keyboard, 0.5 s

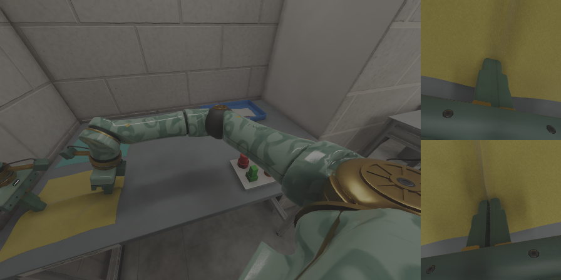R -322 402 244, -32 94 -11, -31 0 95, 2. L -495 404 191, 1 100 0, 30 0 -95, 0. Base. Camera 418, 0 63 77, 100 0 0

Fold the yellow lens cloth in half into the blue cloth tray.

L> r8 i1 z3
